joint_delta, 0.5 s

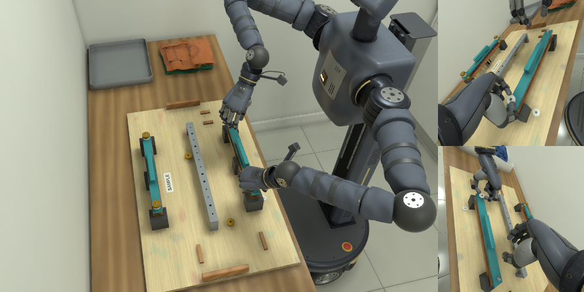R joints 109 29 -107 127 63 -58 62, 425 2 200, 5 -8 -100, 71 71 -2, 30, tips 15 24 124, 21 69 125, 4 69 126, -13 70 121, -28 72 109. L joints 92 75 -110 125 83 -35 13, 425 209 110, -11 -16 -98, -76 65 -2, 8, tips 18 -30 106, 18 -61 108, 7 -44 66, -10 -42 58, -21 -40 53. Torso joints 687. Base. Camera 721 911 1143, -16 -65 -75, -97 23 1

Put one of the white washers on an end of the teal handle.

R500500500500500500500501t500500500i500500500m500500500r500500500l500500500 L487496495494486513503497t500499499i501504498m500500499r500500500l500500500 B500500500
